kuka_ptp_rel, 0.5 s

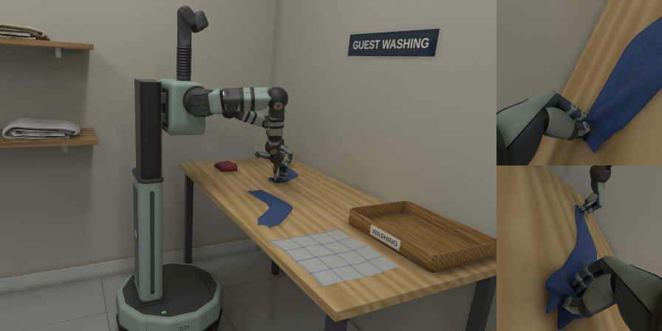R joints 102 25 34 102 11 24 -51, 508 -113 12, 0 0 -100, 88 47 0, 18, tips 13 15 104, 17 47 104, 3 43 104, -10 40 102. L joints 76 2 73 15 36 -14 -88, 692 128 13, -4 1 -100, -92 40 4, 0, tips 13 -29 106, 19 -41 105, 4 -41 106, -11 -38 102. Torso joints 760. Base. Camera -413 -1659 548, 42 87 -26, 90 -42 6

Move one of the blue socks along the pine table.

R: PTP_REL {A1 3.77, A2 0.60, A3 0.47, A4 3.35, A5 2.43, A6 -0.07, A7 1.98}
R: GRIP(0.0)
R: SET_thumb({thumb_x 1.6, thumb_y 19.3, thumb_z -6.1})
R: SET_index({index_x -0.1, index_y -11.8, index_z -3.9})
R: SET_middle({middle_x 0.2, middle_y -7.7, middle_z -3.4})
R: SET_ring({ring_x 0.0, ring_y -2.4, ring_z -0.1})
L: PTP_REL {A1 2.47, A2 9.84, A3 13.38, A4 18.70, A5 5.95, A6 14.37, A7 -4.93}
